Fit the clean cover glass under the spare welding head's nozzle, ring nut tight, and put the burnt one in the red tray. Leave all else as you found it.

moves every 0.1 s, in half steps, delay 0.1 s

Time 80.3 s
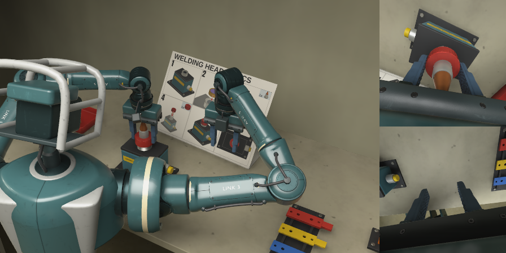C535 R525694500500600500592500460053e556672440 L464710529501600501408500540057e390655518

L500502498502604502500
L500502498502604502500
L500500498502604502500
L500500498502602502500
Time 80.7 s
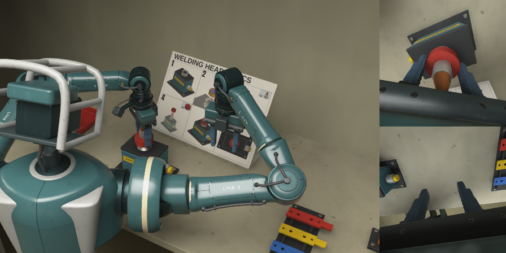C535 R525694500500600500592500460053e556672440 L464710529501600500472500596057e390660520

L500500498502604502500
L500500500502604500500
L500500500502604500500
L500500500502604500500
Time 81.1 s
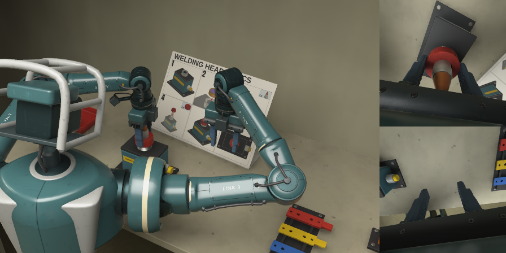C535 R525694500500600500592500460053e556672440 L464710529500600499548500588057e390664521

L500500500502604500500
L500500500502604500500
L500500500502602500500
L500500500502604500500
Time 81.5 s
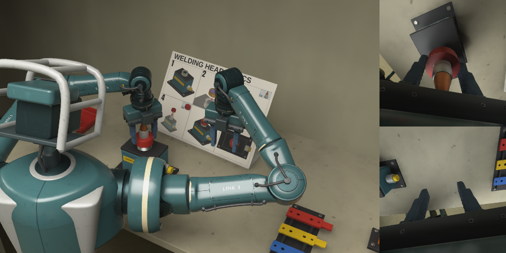C535 R525694500500600500592500460053e556672440 L464710529500600500596500529057e390666521

L500500500500604500500
L500500500500602500500
L500500500500602500500
L500500500500604500500
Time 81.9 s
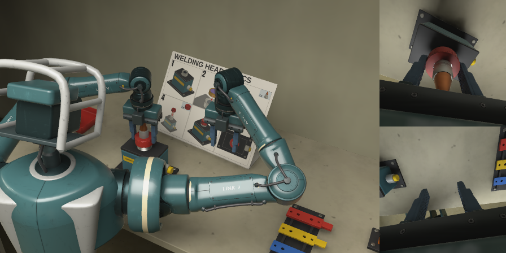C535 R525694500500600500592500460053e556672440 L464710529500600500593500462057e390668522

L500500500500604500500
L500500500500596500500
L500500500500560500500
L500500500500522500500
